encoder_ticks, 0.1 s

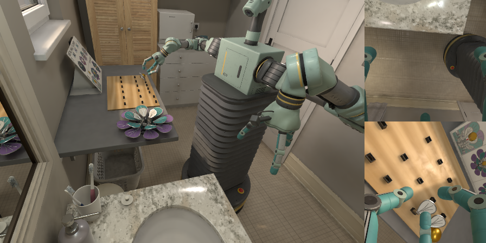R joints 116 115 -116 131 -141 69 -105, 360 -535 130, 67 -13 -73, 19 -92 34, 41, tips 0 -28 147, 25 15 147, -24 14 147. L joints 114 78 -87 104 -141 151 -101, 372 476 277, 0 0 -100, 40 -91 0, 142, tips 0 82 147, 71 -41 147, -71 -41 147. Torso joints 347. Base. Camera 819 706 645, -44 -69 -58, -87 48 9
3373,3359,729,3535,445,2833,857,41,0,-28,147,25,15,147,-24,14,147,3345,2939,1055,3227,442,3767,898,142,0,82,147,71,-41,147,-71,-41,147,347,0,0,2048

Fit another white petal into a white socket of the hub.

3372,3425,704,3429,537,2713,722,41,0,-28,147,25,15,146,-24,14,147,3343,2938,1055,3226,442,3766,899,142,0,82,147,71,-41,147,-71,-41,147,347,0,0,2048
